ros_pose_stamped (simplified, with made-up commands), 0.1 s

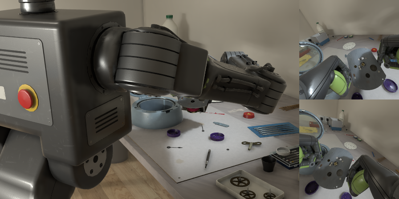R 674 -63 122, -1 39 -92, 98 20 8, 0, tips 21 44 81, 17 48 124, 6 44 74, -10 40 66, -22 39 59. L 649 47 122, 18 -35 -92, -96 -28 -8, 0, tips 21 -44 80, 17 -50 125, 6 -43 75, -10 -40 66, -22 -39 59. Base. Camera -452 -535 554, 80 51 -33, 53 -85 -4
right_pose: {position: {x: 0.6744, y: -0.0629, z: 0.1216}, orientation: {x: -0.615, y: -0.763, z: -0.154, w: 0.128}}
right_gripper: {position: 0.0000}
right_thumb: {thumb_x: 0.0214, thumb_y: 0.0442, thumb_z: 0.0806}
right_index: {index_x: 0.0172, index_y: 0.0477, index_z: 0.1245}
right_middle: {middle_x: 0.0058, middle_y: 0.0440, middle_z: 0.0743}
right_ring: {ring_x: -0.0102, ring_y: 0.0399, ring_z: 0.0664}
right_little: {little_x: -0.0224, little_y: 0.0389, little_z: 0.0594}
left_pose: {position: {x: 0.6487, y: 0.0474, z: 0.1217}, orientation: {x: 0.779, y: -0.595, z: 0.179, w: 0.085}}
left_gripper: {position: 0.0000}
left_thumb: {thumb_x: 0.0210, thumb_y: -0.0441, thumb_z: 0.0802}
left_index: {index_x: 0.0168, index_y: -0.0502, index_z: 0.1251}
left_middle: {middle_x: 0.0059, middle_y: -0.0433, middle_z: 0.0745}
left_ring: {ring_x: -0.0101, ring_y: -0.0400, ring_z: 0.0663}
left_little: {little_x: -0.0224, little_y: -0.0388, little_z: 0.0595}
base: {forward: 0.0000, left: 0.0000, turn_left: 0.000}

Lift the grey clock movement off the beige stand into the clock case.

right_pose: {position: {x: 0.6731, y: -0.0578, z: 0.1258}, orientation: {x: -0.612, y: -0.764, z: -0.158, w: 0.128}}
right_thumb: {thumb_x: 0.0213, thumb_y: 0.0440, thumb_z: 0.0812}
right_index: {index_x: 0.0167, index_y: 0.0470, index_z: 0.1244}
right_middle: {middle_x: 0.0058, middle_y: 0.0440, middle_z: 0.0742}
right_ring: {ring_x: -0.0102, ring_y: 0.0399, ring_z: 0.0666}
right_little: {little_x: -0.0223, little_y: 0.0389, little_z: 0.0594}
left_pose: {position: {x: 0.6478, y: 0.0414, z: 0.1256}, orientation: {x: 0.776, y: -0.598, z: 0.182, w: 0.085}}
left_thumb: {thumb_x: 0.0206, thumb_y: -0.0445, thumb_z: 0.0798}
left_index: {index_x: 0.0173, index_y: -0.0470, index_z: 0.1241}
left_middle: {middle_x: 0.0058, middle_y: -0.0431, middle_z: 0.0744}
left_ring: {ring_x: -0.0100, ring_y: -0.0407, ring_z: 0.0667}
left_little: {little_x: -0.0223, little_y: -0.0388, little_z: 0.0594}
base: {forward: 0.0184, left: 0.0053, turn_left: 0.102}
